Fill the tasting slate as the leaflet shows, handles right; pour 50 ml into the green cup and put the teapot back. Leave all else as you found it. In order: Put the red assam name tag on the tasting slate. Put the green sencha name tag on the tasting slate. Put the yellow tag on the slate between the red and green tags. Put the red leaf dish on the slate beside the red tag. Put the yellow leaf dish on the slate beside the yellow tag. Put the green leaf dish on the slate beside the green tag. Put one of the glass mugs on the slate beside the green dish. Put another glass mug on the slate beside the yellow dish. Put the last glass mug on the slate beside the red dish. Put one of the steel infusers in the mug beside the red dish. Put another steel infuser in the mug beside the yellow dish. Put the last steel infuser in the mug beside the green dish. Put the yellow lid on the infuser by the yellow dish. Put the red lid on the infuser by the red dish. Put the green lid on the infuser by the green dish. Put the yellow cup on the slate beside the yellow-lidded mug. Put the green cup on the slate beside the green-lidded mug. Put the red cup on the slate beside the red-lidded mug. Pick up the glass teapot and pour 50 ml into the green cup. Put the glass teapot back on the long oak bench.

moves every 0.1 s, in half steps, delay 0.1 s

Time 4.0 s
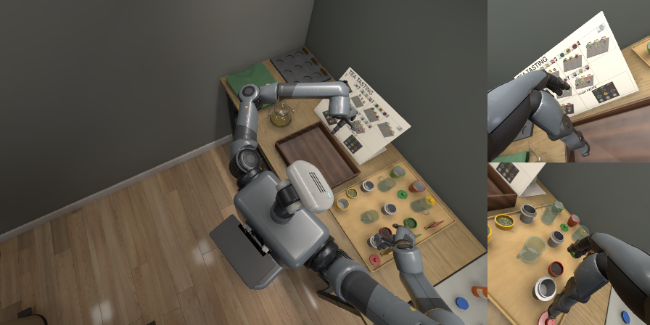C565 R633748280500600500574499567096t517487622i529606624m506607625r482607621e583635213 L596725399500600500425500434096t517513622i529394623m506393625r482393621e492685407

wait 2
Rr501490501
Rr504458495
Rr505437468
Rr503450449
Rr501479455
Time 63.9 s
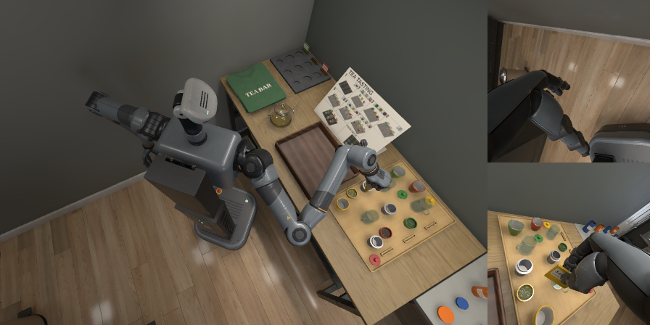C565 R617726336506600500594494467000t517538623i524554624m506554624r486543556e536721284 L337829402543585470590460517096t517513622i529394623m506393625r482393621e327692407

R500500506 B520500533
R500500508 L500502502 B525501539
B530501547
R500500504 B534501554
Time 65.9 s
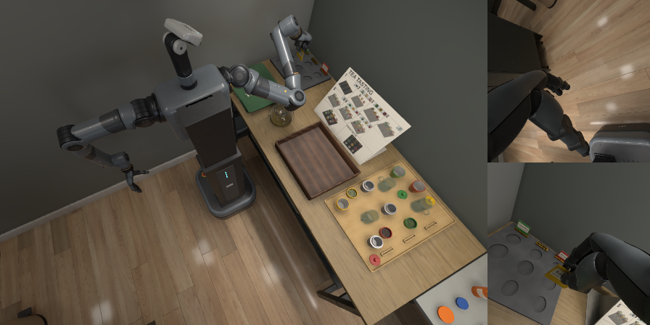C565 R559726530505600504588494547000t517538623i524554624m506554624r486543556e543721434 L321829369552585511549460578096t517513622i529394623m506393625r482393621e311692365

R504500496
hold
hold
hold
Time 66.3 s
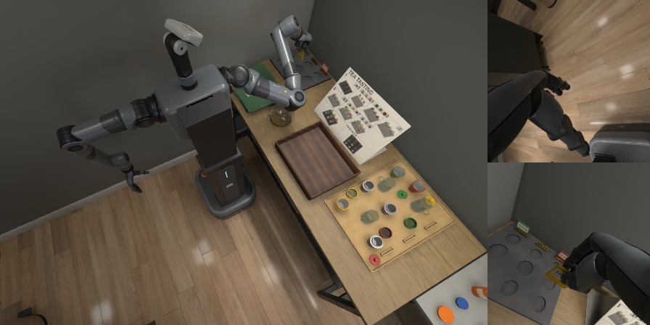C565 R560726529504600505588494547000t517538623i524554624m506554624r486543556e543721433 L322829369552585511549460578096t517513622i529394623m506393625r482393621e311692365

hold
hold
hold
hold
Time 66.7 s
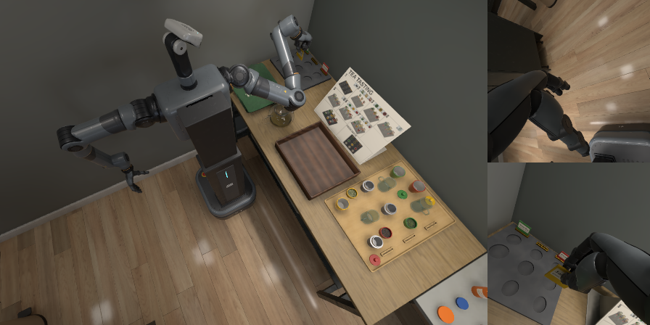C565 R560726530504600505588494547000t517538623i524554624m506554624r486543556e543721434 L322829368552585511548460578096t517513622i529394623m506393625r482393621e311692364

R510508510
R522516523
R537526539
R548534551
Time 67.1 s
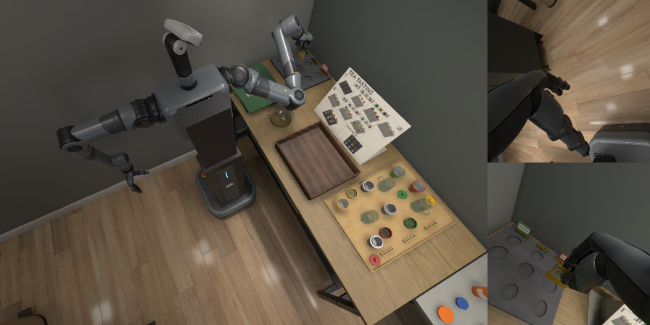C565 R564729534504600504588494547000t517538623i524554624m506554624r486543556e543720437 L322829368552585511548460578096t517513622i529394623m506393625r482393621e311692364

R558540561501500501500e507490540
R562544568e507488545
R564546571e504488554
R566548570501498499500e501488557
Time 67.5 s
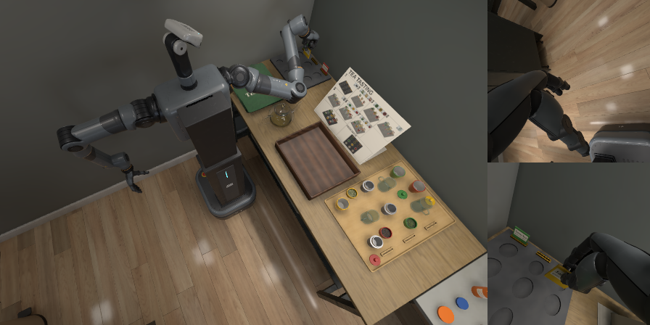C565 R577738549503600504588495547000t517538623i524554624m506554624r486543556e545718447 L322829368552585511548460578096t517513622i529394623m506393625r482393621e311692364

R566548570
R563548570503498500500
R556546562
R547546549
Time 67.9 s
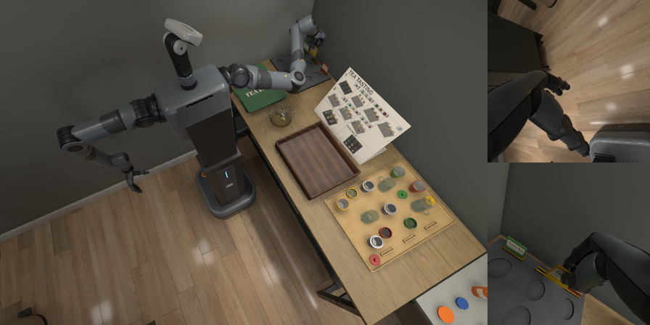C565 R590749563502600504588496548000t517538623i524554624m506554624r486543556e544716461 L322829369552585511548460578096t517513622i529394623m506393625r482393621e311692364

R530546532501500499500
R516546517
R507542507
R504534502
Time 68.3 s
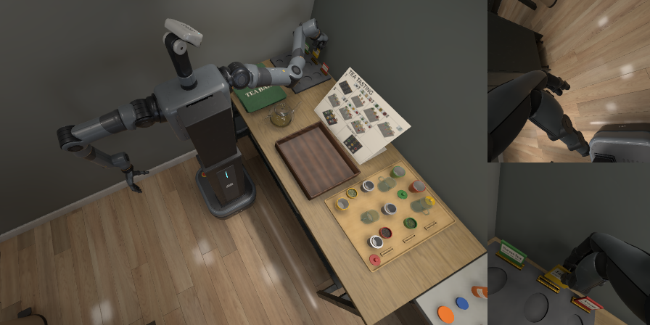C565 R595758568502600505588496548000t517538623i524554624m506554624r486543556e541717467 L322829368552585511548460578096t517513622i529394623m506393625r482393621e311692364

R500520500
hold
hold
hold
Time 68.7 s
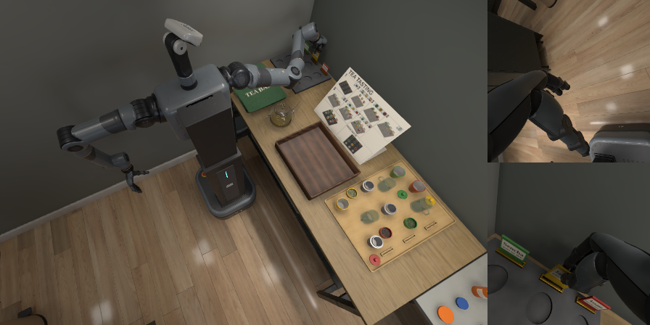C565 R595761568503600505588495548000t517538623i524554624m506554624r486543556e541718467 L322829368552585511548460578096t517513622i529394623m506393625r482393621e311692364

R504512502499502499500
R507526502497504497500e497498511
R506528503497502497500
R501520501
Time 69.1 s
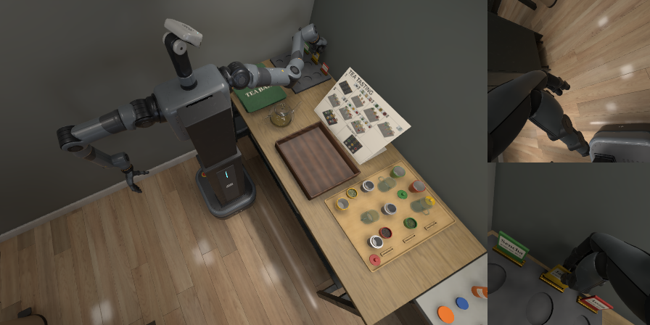C565 R596765569504600503588495546000t517538623i524554624m506554624r486543556e540718469 L322829369552585511548460578096t517513622i529394623m506393625r482393621e311692364

R501510499
hold
R500502500
Rt503513496
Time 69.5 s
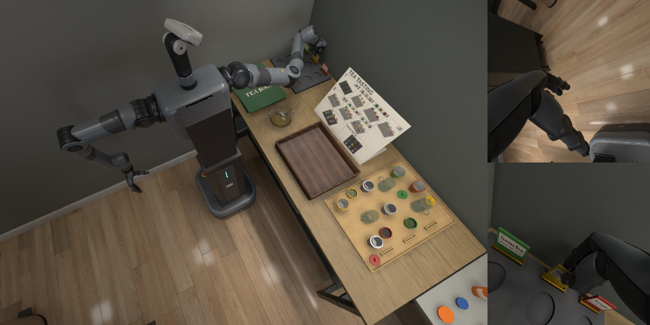C565 R596766569504600504588494547000t517538623i524553624m506554624r486543556e540719469 L322829368552585511548460578096t517513622i529394623m506393625r482393621e311692364

hold
hold
R500492500499500499500
R500484500496502498500
R500480503494502497500
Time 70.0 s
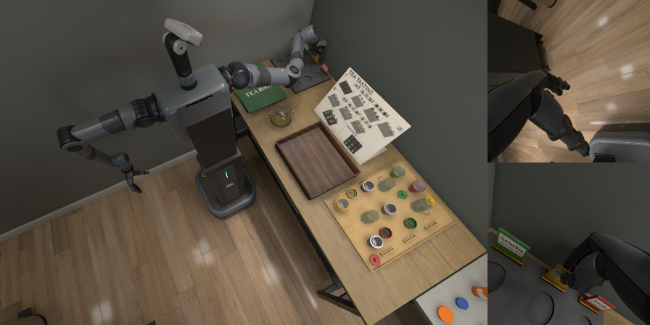C565 R596764568505600502589495546000t517538623i524554624m506554624r486543556e540718469 L322829368552585511548460578096t517513622i529394623m506393625r482393621e311692364

R500484503493502496500
R500490500
hold
hold
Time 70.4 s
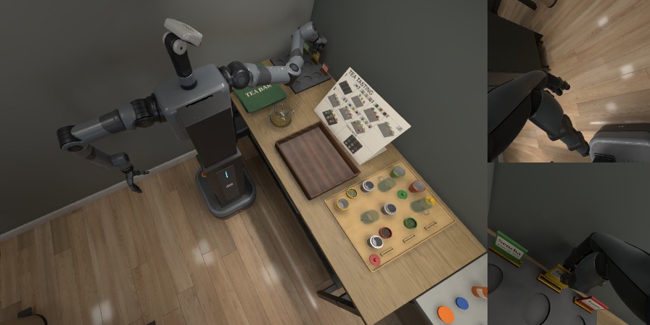C565 R596762568507600499589494546000t517538623i524554624m506554624r486543556e540717471 L322829368552585511548460578096t517513622i529394623m506393625r482393621e311692364

hold
R500508500503498503500
R501518499505496506500
R501520499
R500516500503498503500
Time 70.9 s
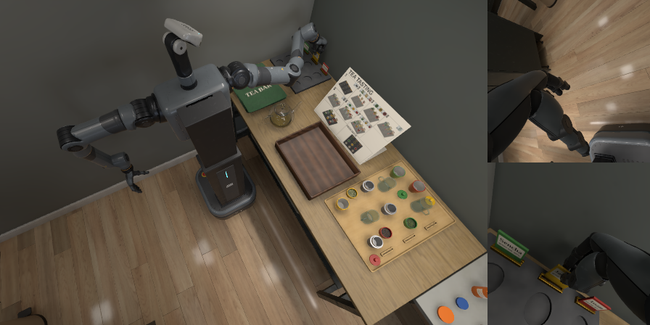C565 R596765568504600501588495547000t517538623i524554624m506554624r486543556e540718470 L322829368552585511548460578096t517513622i529394623m506393625r482393621e311692364

R500510500
hold
hold
hold
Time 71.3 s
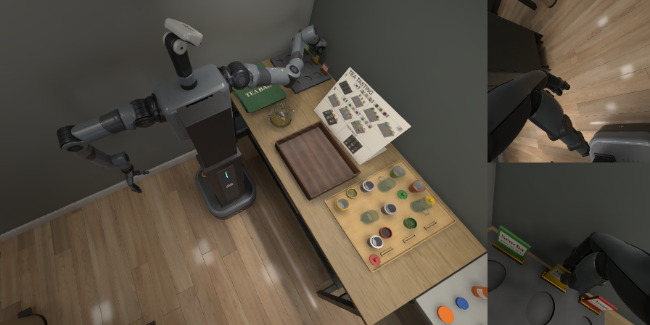C565 R596766569504600502588496548000t517538623i524554624m506554624r486543556e540719470 L322829368552585511548460578096t517513622i529394623m506393625r482393621e311692364

R500506500
R500512500
hold
hold
hold
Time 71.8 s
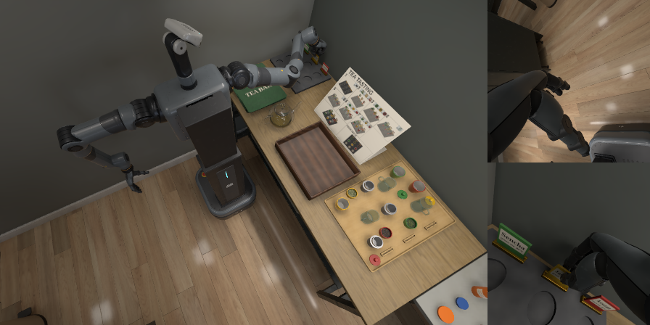C565 R596768569504600502588496548000t517538623i524554624m506554624r486543556e539719470 L322829368552585511548460578096t517513622i529394623m506393625r482393621e311692364

R499500499t501507498i500495498m500498499
Rt500501500i500499500m500499500
Rt500499500i500501500m500501500
Rt500499500i500502500m500502500
Rt500498500i500502500m500503500
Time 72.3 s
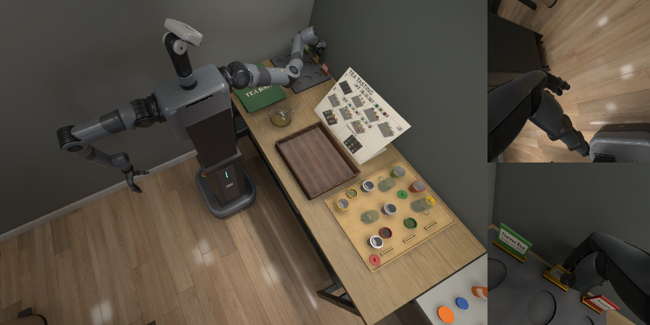C565 R596768568504600502588496548002t517536624i524555624m506555625r486543556e539719470 L322829368552585511548460578096t517513622i529394623m506393625r482393621e311692364

R500498500t500497500i500503500m500503500
R500484500t500495500i500505500m500505500r500498504
R500466500t500497500r500499505
R499444499i500504500m500503500r500499505
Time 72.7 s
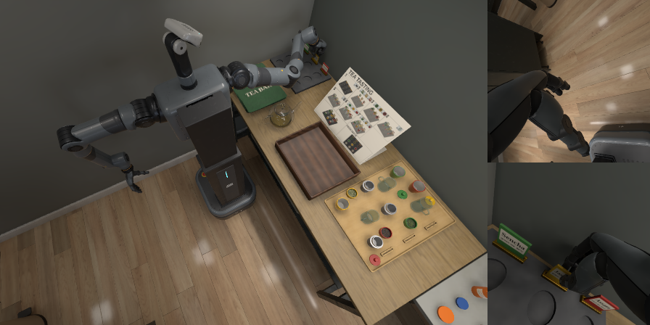C565 R596766568504600502588496547010t517533624i525559624m506560624r487542558e540718469 L322829369552585511548460578096t517513622i529394623m506393625r482393621e311692364

R497428494r500499506
R495418483500498500500
R491412470499496501500r500499504
R488408459499494501500e521476458
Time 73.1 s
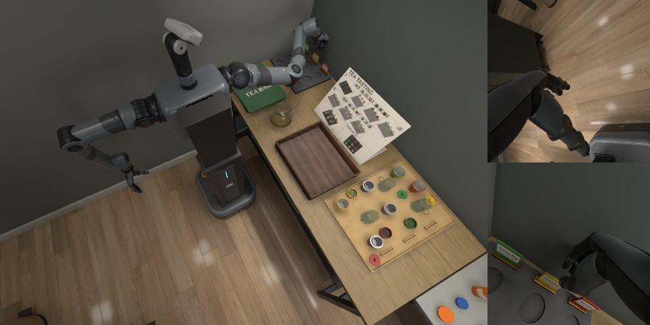C565 R595750566504600503587495548013t517532624i525562624m506562624r487541565e543714465 L322829369552585511548460578096t517513622i529394623m506393625r482393621e311692364

R486408456499492501500e518478455
R484408454499492501500e514482459
R484408454499492501500
R486410453499492501500
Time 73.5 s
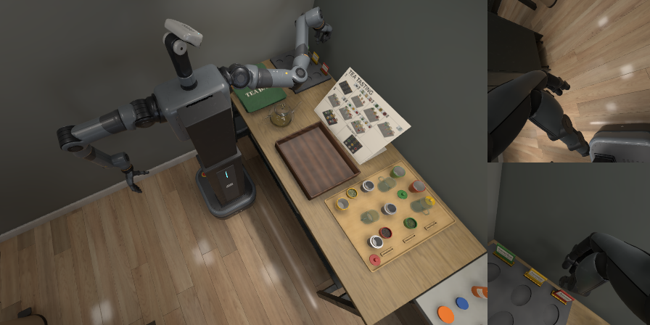C565 R592730556503600503585496553014t517532624i525562624m506562624r487540566e546710456 L322829368552585511548460578096t517513622i529394623m506393625r482393621e311692364

R487412454499492501500
R488420459497494503500
R488432464497494503500
R491450476
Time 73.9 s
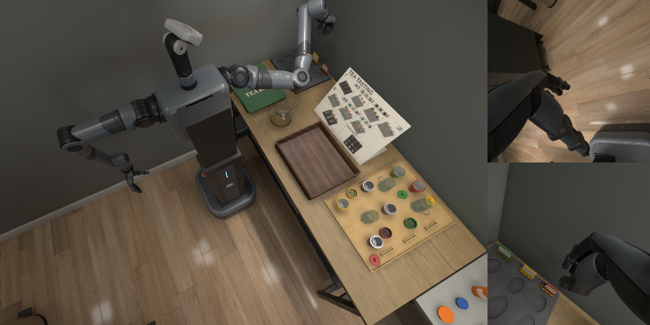C565 R589712547503600502582496558014t517532624i525562624m506562624r487540566e547708453 L322829368552585511548460578096t517513622i529394623m506393625r482393621e311692364

R493466484499498501500
R497484491
R500496497e503490494
Re502494496
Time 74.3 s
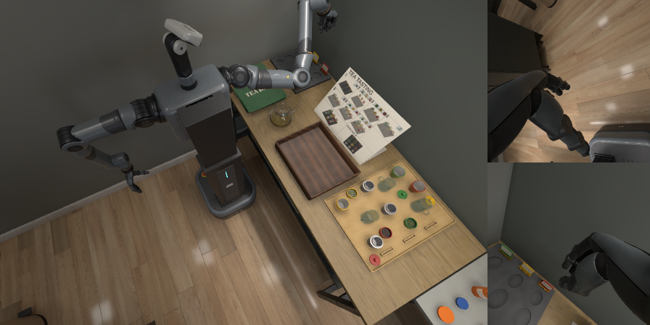C565 R588706543502600502581497559014t517532624i525562624m506562624r487540566e548707452 L322829368552585511548460578096t517513622i529394623m506393625r482393621e311692364

hold
hold
hold
B497500494
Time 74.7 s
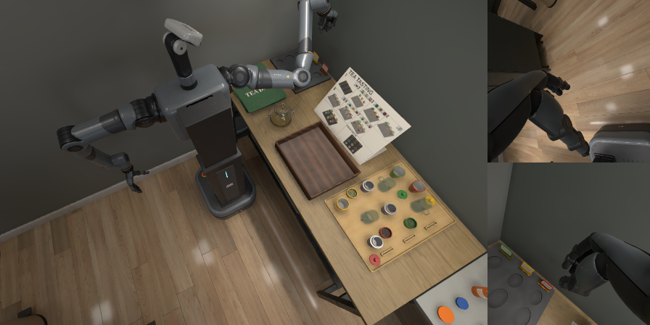C565 R588706543502600502581497559014t517532624i525562624m506562624r487540566e548706452 L322829368552585511548460578096t517513622i529394623m506393625r482393621e311692364

B491500484
B485500472
R506498492 L501498499 B480501460
B474501449
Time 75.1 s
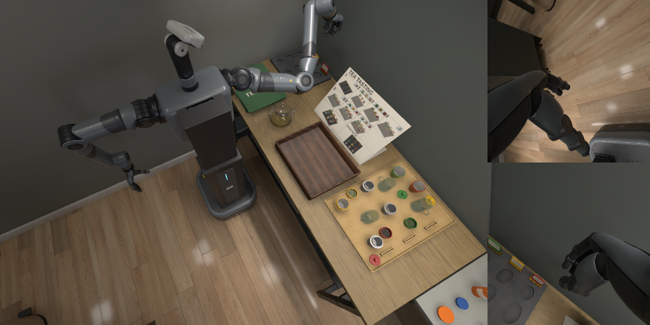C565 R599706528502600501584497554014t517532624i525562624m506562624r487540566e553706440 L322829371552585507554460575096t517513622i529394623m506393625r482393621e312692368

R504500496 B469502441
R503500497 L500500500 B465502434
B462503427
R501498496 B458503423
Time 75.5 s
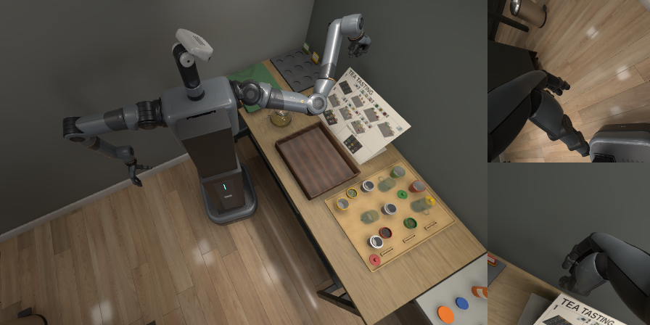C565 R626707481502600501593497537014t517532624i525562624m506562624r487540566e564706403 L324829380553585497567460563096t517513622i529394623m506393625r482393621e313692378

B457504420
B456504419
B456504419
B457504423
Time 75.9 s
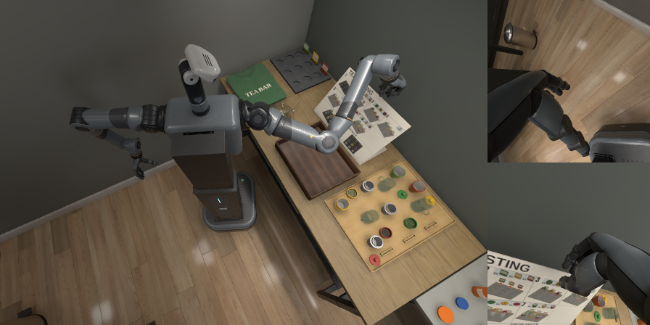C565 R646707415502600500599498513014t517532624i525562624m506562624r487540566e567707355 L328829390551585485580460545096t517513622i529394623m506393625r482393621e317692391

B459503427
B461503433
B465503438
B470502445
